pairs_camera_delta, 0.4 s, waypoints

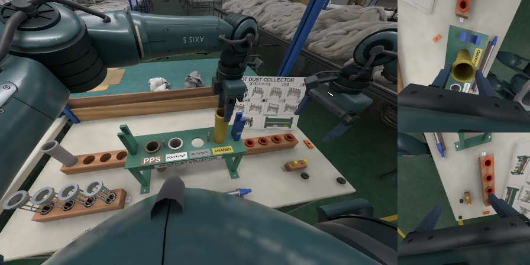R 351 -27 411, 0 67 74, -16 -73 66, 110. L 83 -69 434, 1 66 75, 17 74 -65, 56. Base. Head -10 48. Camera 618, 0 -67 -75

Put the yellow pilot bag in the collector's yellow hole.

R: position x=+0 y=-1 z=+1 rotation rx=-0.1 ry=+0.0 rz=+0.0 | L: position x=+0 y=+50 z=+56 rotation rx=-0.2 ry=-0.2 rz=+0.3 grip=-8
